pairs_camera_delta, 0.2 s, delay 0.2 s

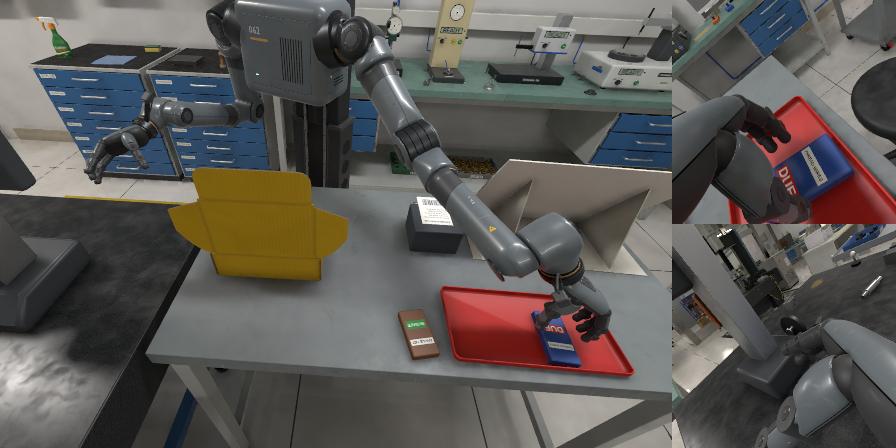R -541 -138 770, 29 88 -38, -94 20 -26, 96, tips 17 -13 122, 29 104 124, 6 107 125, -18 107 122. L 441 201 601, -4 79 62, -99 -13 10, 63, tips 17 -7 124, 27 -86 125, 6 -87 125, -16 -86 121. Base. Camera 584, 3 -75 -66

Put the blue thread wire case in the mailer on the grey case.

R: position x=+0 y=+0 z=+0 thumb thumb_x=+0 thumb_y=+0 thumb_z=+0 index index_x=+0 index_y=+2 index_z=+0 ring ring_x=+0 ring_y=+0 ring_z=+0 | L: position x=+0 y=+21 z=+15 rotation rx=+0.5 ry=-0.2 rz=-0.3 grip=+1 thumb thumb_x=+0 thumb_y=+1 thumb_z=+0 index index_x=+0 index_y=+0 index_z=+0 middle middle_x=+0 middle_y=+0 middle_z=+0 ring ring_x=+0 ring_y=+0 ring_z=+0 | base forward=+0 left=+0 turn_left=+0.0
